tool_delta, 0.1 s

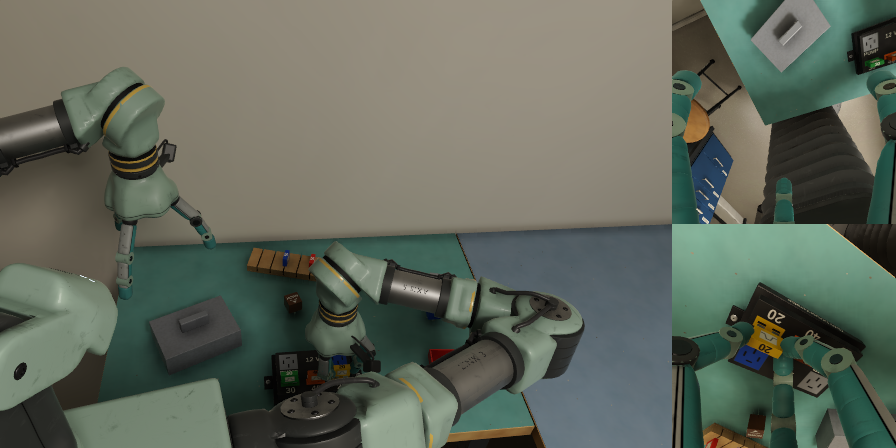R 42 841 593, -1 100 2, -99 0 -13, 16, tips 0 -37 146, 6 2 147, -4 2 147. L -233 610 624, 0 100 0, 95 0 30, 142, tips 0 82 147, 71 -41 147, -71 -41 147. Camera 903, 4 66 75, 100 -6 0

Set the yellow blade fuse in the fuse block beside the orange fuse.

R501500509500499500515t500526491i470484474m530484473 L500500500500500500500
